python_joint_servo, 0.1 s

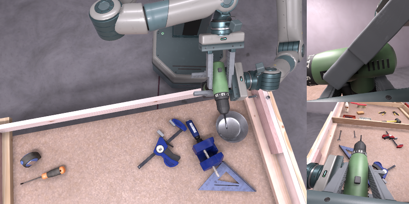R joints 99 23 -81 125 -127 98 90, 631 -21 321, 77 9 -64, 11 -99 -1, 51. L joints 45 19 -36 103 -81 48 -40, 620 -93 285, 10 -99 1, -99 -10 0, 57. Torso joints 626. Camera 909 -225 1050, -28 -2 -96, -3 100 -1
right.servo_j([1.725, 0.402, -1.415, 2.179, -2.223, 1.716, 1.578])
right.gripper.move(0.051)
left.servo_j([0.789, 0.336, -0.622, 1.797, -1.412, 0.842, -0.699])
left.gripper.move(0.057)
torso.move(0.626)

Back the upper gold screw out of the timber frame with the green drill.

right.servo_j([1.724, 0.404, -1.414, 2.184, -2.221, 1.712, 1.575])
right.gripper.move(0.061)
left.servo_j([0.797, 0.338, -0.625, 1.795, -1.412, 0.849, -0.696])
left.gripper.move(0.056)
